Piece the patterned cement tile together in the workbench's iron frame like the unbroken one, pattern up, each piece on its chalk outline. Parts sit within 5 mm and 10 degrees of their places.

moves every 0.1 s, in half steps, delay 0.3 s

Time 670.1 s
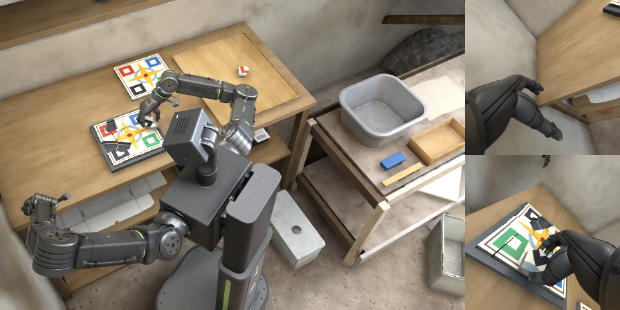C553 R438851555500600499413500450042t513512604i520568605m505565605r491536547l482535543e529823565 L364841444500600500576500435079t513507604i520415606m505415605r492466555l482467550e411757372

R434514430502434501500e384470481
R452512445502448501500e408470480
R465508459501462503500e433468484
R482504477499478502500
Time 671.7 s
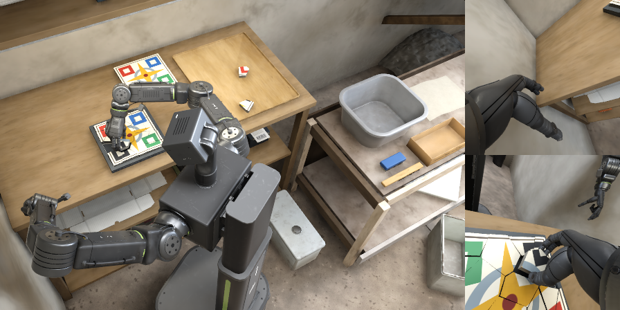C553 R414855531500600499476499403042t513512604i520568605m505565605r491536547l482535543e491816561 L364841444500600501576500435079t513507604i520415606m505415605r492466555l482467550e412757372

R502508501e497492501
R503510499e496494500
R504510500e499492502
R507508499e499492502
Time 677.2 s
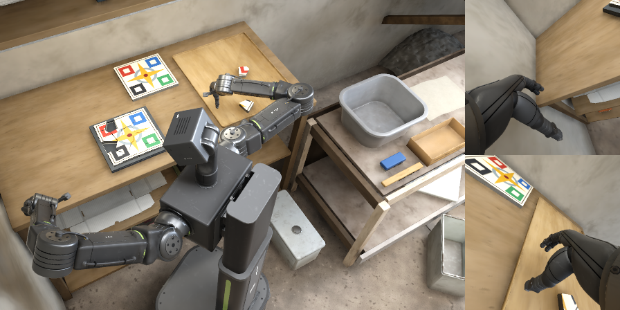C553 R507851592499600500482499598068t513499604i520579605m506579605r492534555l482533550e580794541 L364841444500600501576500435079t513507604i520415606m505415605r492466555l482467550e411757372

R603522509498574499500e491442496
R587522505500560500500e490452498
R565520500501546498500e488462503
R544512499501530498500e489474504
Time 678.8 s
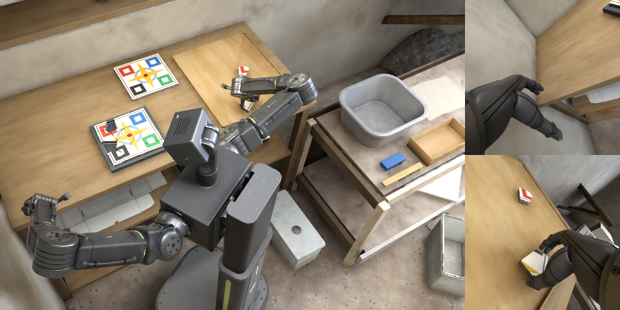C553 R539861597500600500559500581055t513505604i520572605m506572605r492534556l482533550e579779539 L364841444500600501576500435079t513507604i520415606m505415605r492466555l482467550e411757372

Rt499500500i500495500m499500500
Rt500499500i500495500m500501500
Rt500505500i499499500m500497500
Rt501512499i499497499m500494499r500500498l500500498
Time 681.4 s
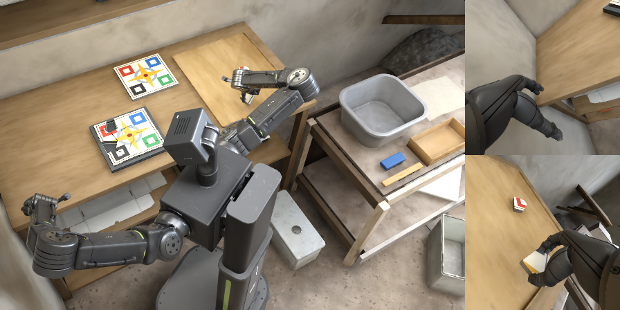C553 R539851597500600499559501581044t513510604i520565605m506568605r492535547l482535543e578771535 L364841444500600501577500436079t513507604i520415606m505415605r492466555l482467550e411757372

B497478558
B497475566
B497474571
B497473573
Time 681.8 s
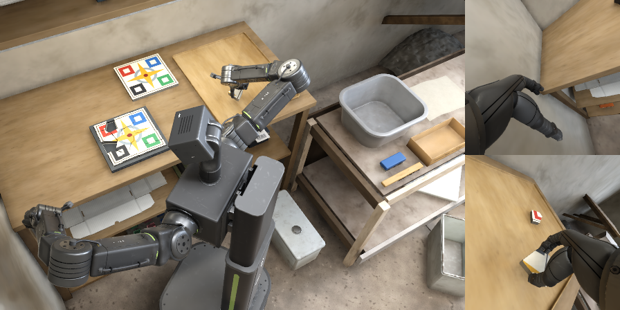C553 R524851604500600500549501587044t513510604i520565605m506568605r492535547l482535543e571771546 L368841432500600501584500445079t513507604i520415606m505415605r492466555l482467550e421757367

B498473571
B498475566
B497478559
B497482550
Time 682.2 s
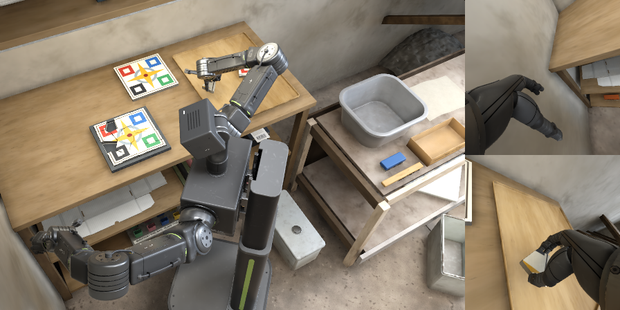C553 R494851613500600499529501596044t513510604i520565605m506568605r492535547l482535543e553771566 L380841411500600501593500464079t513507604i520415606m505415605r492466555l482467550e445757359

B498486538
B499491523
B500496509
hold
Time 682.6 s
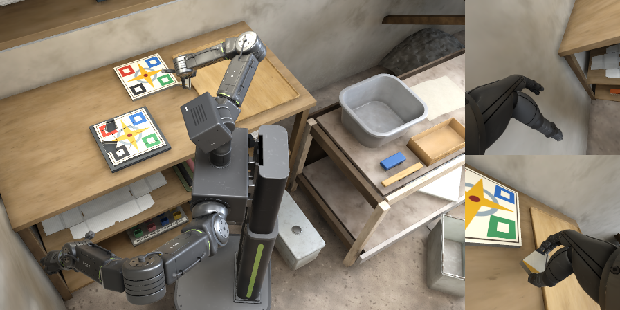C553 R470851616500600499513501599044t513510604i520565605m506568605r492535547l482535543e535771580 L391840397500600501598500481079t513507604i520415606m505415605r492466555l482467550e466757357

hold
hold
hold
hold
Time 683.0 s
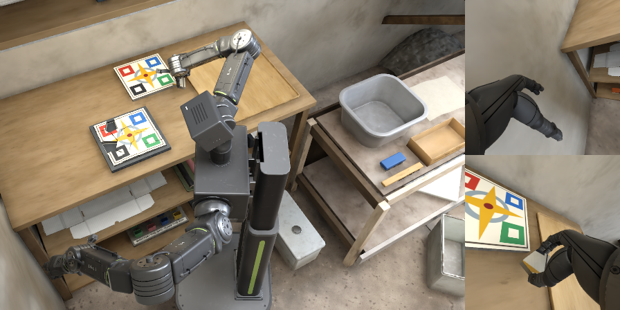C553 R466851616500600499510501599044t513510604i520565605m506568605r492535547l482535543e530771583 L393841395500600501599500484079t513507604i520415606m505415605r492466555l482467550e471757357

hold
hold
R489498491500486500500
R474498480500468500500
R455498468500446500500
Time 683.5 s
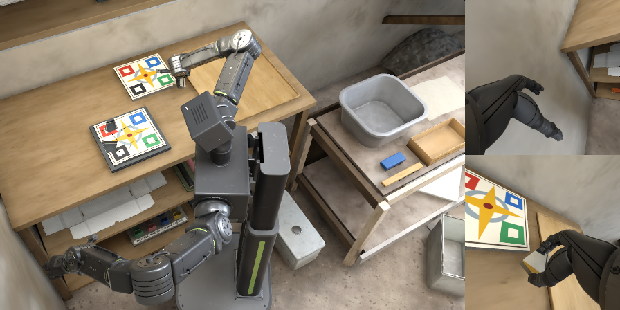C553 R466851616500600499510501599044t513510604i520565605m506568605r492535547l482535543e530771583 L393841395500600501599500483079t513507604i520415606m505415605r492466555l482467550e470757357

R442498458502430501500
R434498452502422501500
R431498447501418503500
R432498445499416502500
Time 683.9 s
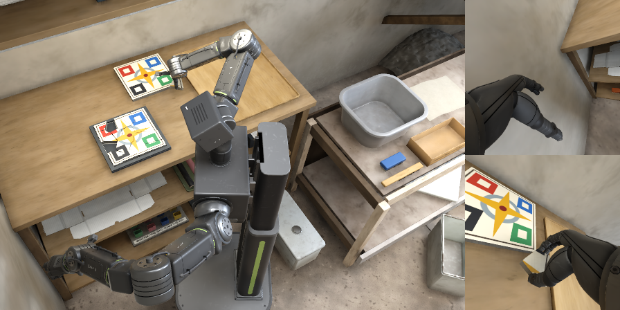C553 R462851613500600499493501600044t513510604i520565605m506568605r492535547l482535543e530771583 L393841395500600501599500483079t513507604i520415606m505415605r492466555l482467550e470757357

R433496443499416502500
R436496442500416500500
R436498440499418502500
R440498437499418502500
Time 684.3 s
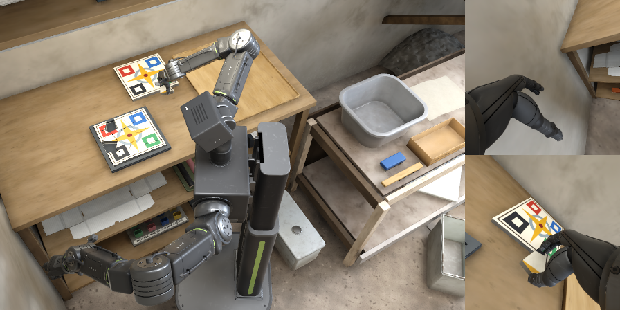C553 R449851604500600500446500584044t513510604i520565605m506568605r492535547l482535543e529771583 L393841395500600501599500484079t513507604i520415606m505415605r492466555l482467550e470757357

R441498435499418502500
R443496434501416503500e452496510
R443496434499416502500e456512516
R446496433499418502500
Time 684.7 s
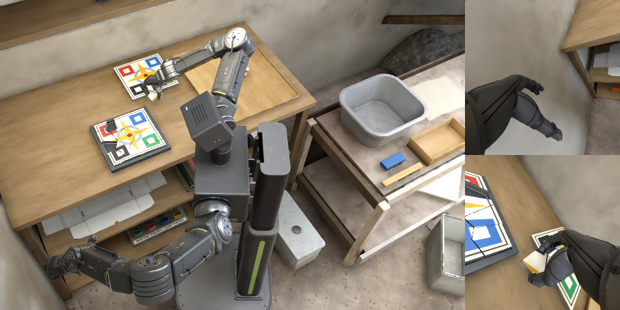C553 R438851593501600500411501546044t513510604i520565605m506568605r492535547l482535543e524771585 L393841395500600501599500484079t513507604i520415606m505415605r492466555l482467550e470757357

R447498431499418502500
R448498428499416502500
R450496424499416502500
R454496424499416502500
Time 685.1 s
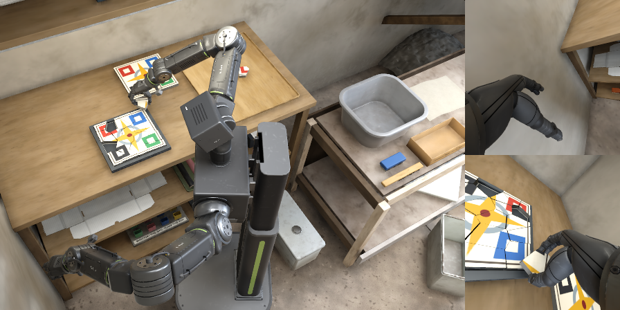C553 R427851581501600501400501496044t513510604i520565605m506568605r492535547l482535543e516772587 L393841395500600501599500484079t513507604i520415606m505415605r492466555l482467550e470757357

R457496423499416502500
R460498422500416500500
R460498420500416500500
R462498421500418500500
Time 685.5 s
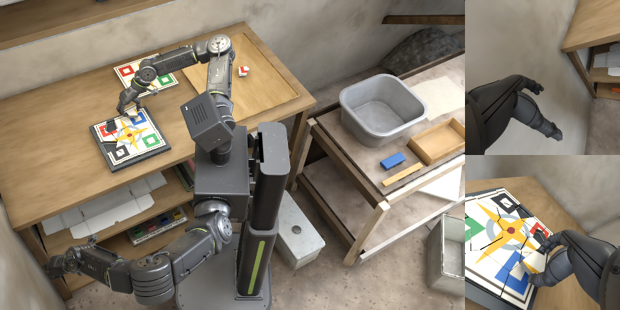C553 R418851568500600501415500447044t513510604i520565605m506568605r492535547l482535543e507787592 L393841395500600501599500483079t513507604i520415606m505415605r492466555l482467550e471757357

R467498420500418500500
R469502421500420500500e388570463
R471506420500420500500e389532459
R476510424500426500500e399490461
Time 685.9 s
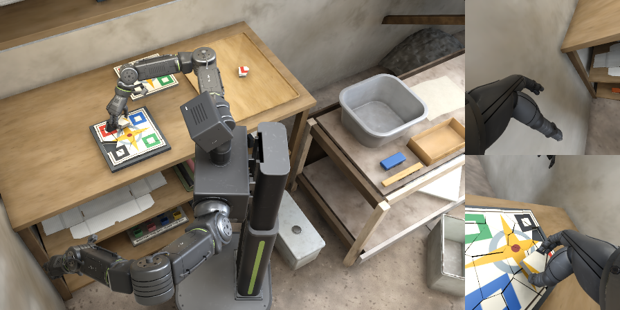C553 R410851554500600500454500411044t513510604i520565605m506568605r492535547l482535543e491804592 L393841395500600501599500484079t513507604i520415606m505415605r492466555l482467550e471757357

R480512430500434500500e409458463
R486510446499448502500e426450468
R490508463501462503500e446462473
R495504481502478501500e468478482 Le497504497
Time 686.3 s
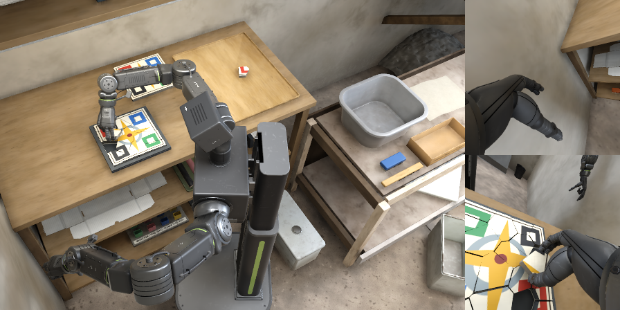C553 R405853540500600500502500400044t513510604i520565605m506568605r492535547l482535543e472812585 L393841395500600501599500484079t513507604i520415606m505415605r492466555l482467550e471757357

Re484488491
R503500497500498500500
hold
hold
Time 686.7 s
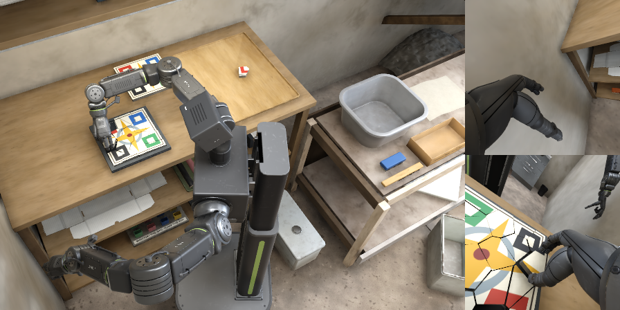C553 R402854532500600500529500404044t513510604i520565605m506568605r492535547l482535543e461805580 L393840395500600501599500484079t513507604i520415606m505415605r492466555l482467550e471756357

hold
hold
hold
R503504499503498499500
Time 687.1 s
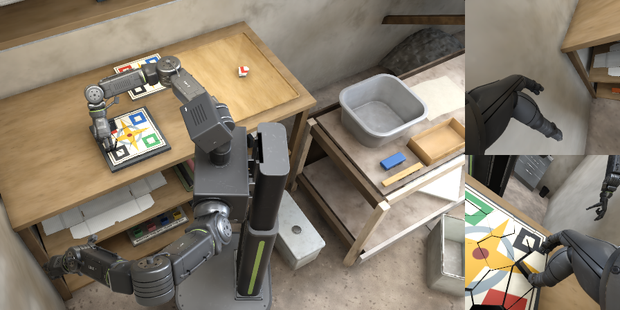C553 R403855531500600500530500405044t513510604i520565605m506568605r492535547l482535543e461804580 L393841395500600501599500484079t513507604i520415606m505415605r492466555l482467550e471758357

R504508500506496496500e486488492
R503512499e486486492
R502512501t500516498i500493500m499491499r499501499e490488493
R502510501e495498496
R504508502e496494498
hold
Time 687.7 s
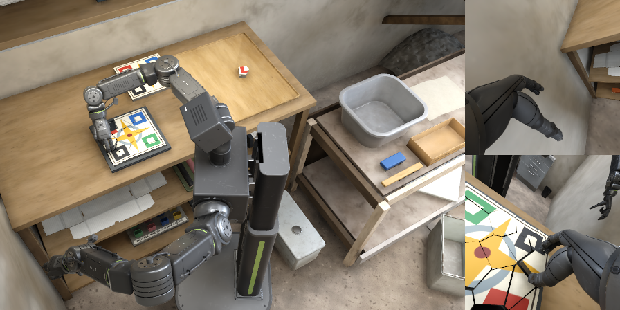C553 R403856531502600503532502405044t513510604i520565605m506568605r492535547l482535543e460803579 L393841395500600501599500484079t513507604i520415606m505415605r492466555l482467550e471758357

hold
hold
hold
Rt500513499i500495499m500494499
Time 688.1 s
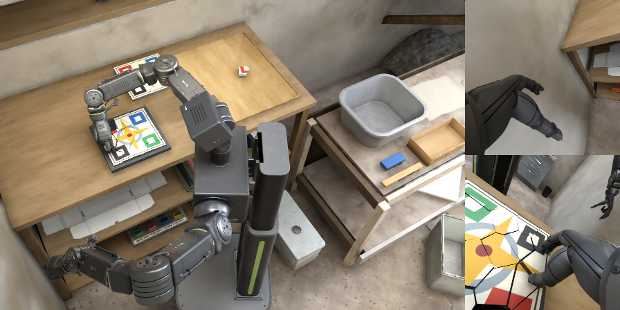C553 R403858532502600503532502405044t512510604i520565606m505568606r491536547l482535543e459802579 L393841395500600501599500483079t513507604i520415606m505415605r492466555l482467550e471757357

Rt500504500i500498500m500498500
Rt500499500i500501500m500501500
Rt500499500i500502500
Rt500499500i500502500m500503500
Rt500498500i500503500m500504500
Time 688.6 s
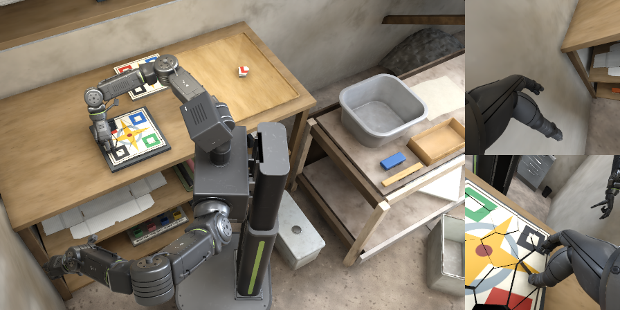C553 R403858532502600503532502405046t512509605i521565606m505568606r491536547l482535543e459802579 L393841395500600501599500483079t513507604i520415606m505415605r492466555l482467550e471757357

Rt500495500i500507500m500507500r500499501l500500501
Ri500509500m500510500l500499503
Rt500497500r500498505
Ri499503499m500506499r500499504l501498504
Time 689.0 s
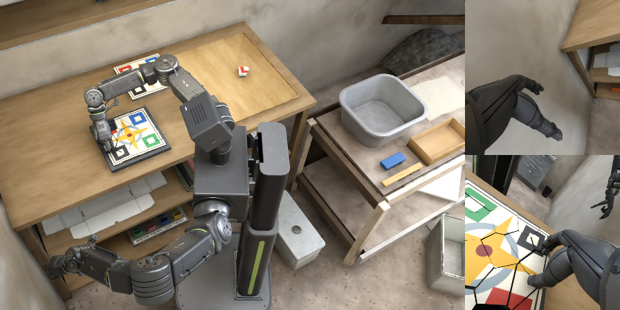C553 R403858532502600503532502405050t512506605i521568606m505570606r491536547l482535543e459802579 L393841395500600501599500483079t513507604i520415606m505415605r492466555l482467550e471757357

Rl500500503
Rt500501500r500500502e494490498
R503496499m500497500l500500501
Rm500496501r500500502l501500501
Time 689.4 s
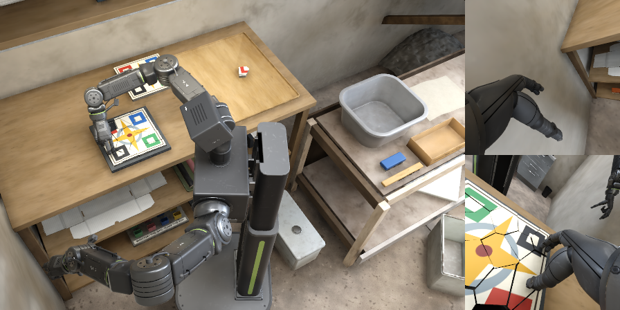C553 R403858532502600503532502405062t512502605i520576605m505579605r491534551l482533547e459802579 L393841395500600501599500484079t513507604i520415606m505415605r492466555l482467550e471757357

R502494501
R500488500r500500502l501500501
R500482500
R502478501498500499500r500500502
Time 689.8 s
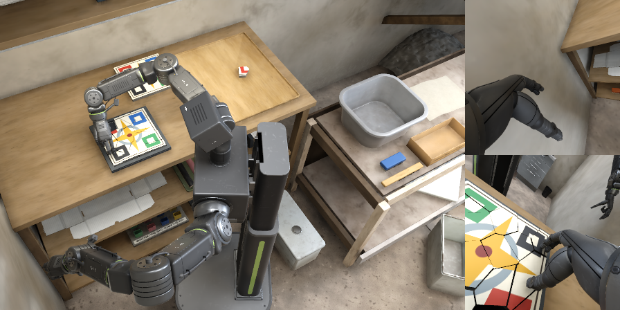C553 R403858532502600503532502405060t512503605i520576605m505577605r491534553l482534549e459800579 L393841395500600501599500483079t513507604i520415606m505415605r492466555l482467550e471757357

R504478506498504499500l500499501
R507480518498514499500
R512482533498528499500
R518486554498544499500
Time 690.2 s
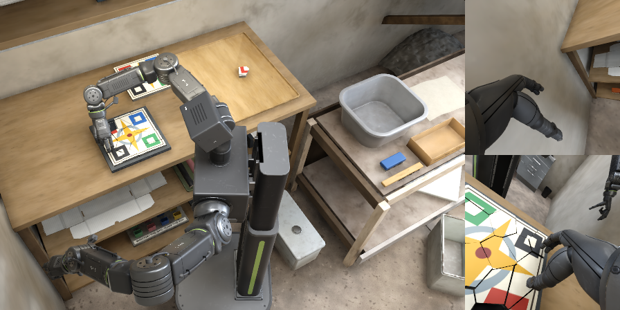C553 R403855532502600502532502405060t512503605i520576605m505576606r491534555l482533549e459800579 L393841395500600501599500483079t513507604i520415606m505415605r492466555l482467550e471757357

R526488570497558501500
R534492584499570502500
R539496593500578500500
R541498596500584500500
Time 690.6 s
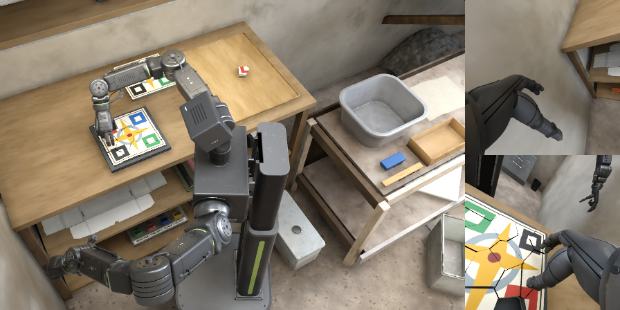C553 R405852539503600501512500401060t512503605i520576605m505576606r491534556l482533550e466799583 L393841395500600501599500483079t513507604i520415606m505415605r492466555l482467550e471757357

R546498596500584500500
R549498595500584500500
R552498592500584500500
R555498591500584500500e615506497
